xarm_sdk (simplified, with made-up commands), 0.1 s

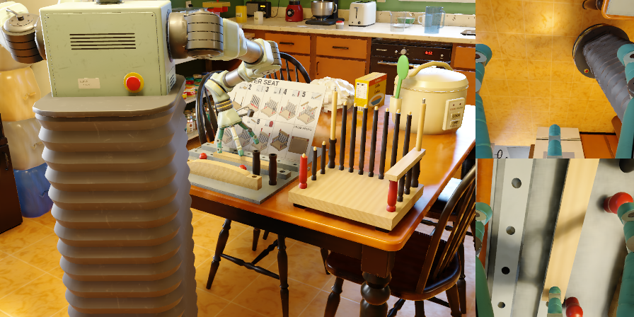R 508 -289 68, -15 -29 -94, -62 77 -14, 142, tips 0 -82 147, 71 41 147, -70 41 147. L 511 255 464, 0 0 -100, 0 -100 0, 142, tips 0 82 147, 71 -41 147, -71 -41 147. Base. Camera -1241 -329 712, 93 2 -36, 2 -100 -2
right.set_servo_cartesian([508.1, -289.2, 67.5, -171.7, -17.5, -143.5])
right.set_gripper_position(850)
right.move_thumb(0.0, -82.0, 146.6)
right.move_index(70.9, 41.3, 147.0)
right.move_middle(-69.9, 40.7, 147.1)
left.set_servo_cartesian([511.2, 254.8, 464.0, 179.9, 0.1, 0.0])
left.set_gripper_position(850)
left.move_thumb(0.0, 82.0, 146.6)
left.move_index(71.1, -41.0, 146.5)
left.move_middle(-71.1, -41.1, 146.5)
base.move(0.0, 0.0, 0.0)

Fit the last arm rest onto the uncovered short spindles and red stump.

right.set_servo_cartesian([505.7, -293.4, 56.7, -174.3, -9.9, -142.9])
right.move_thumb(0.0, -82.5, 147.3)
right.move_index(70.5, 40.9, 147.1)
right.move_middle(-69.9, 39.7, 147.1)
left.set_servo_cartesian([511.1, 254.6, 464.2, 180.0, 0.1, 0.0])
